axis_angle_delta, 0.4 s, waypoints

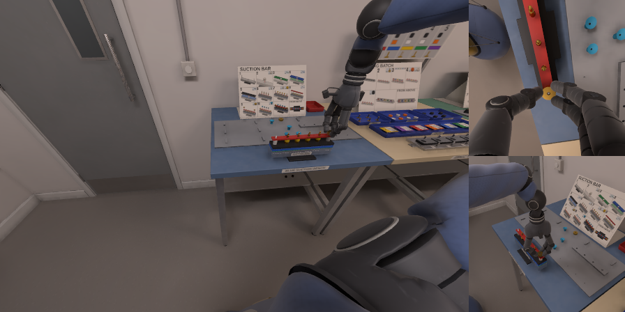R 443 -662 107, -1 0 -100, 80 -60 -1, 13, tips 0 -18 176, 15 16 177, -15 19 177. Base. Camera 128 -47 429, 69 -36 -63, -47 -88 0

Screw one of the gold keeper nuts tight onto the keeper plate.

position: 0.1 -0.1 0.0; rotation: -0.05 -0.01 -1.00 7.4; gripper: 0.0; thumb: 0.0 1.8 -0.7; index: 0.0 -1.2 -0.5; middle: 0.0 -1.2 -0.5
base: 0.0 0.0 0.0
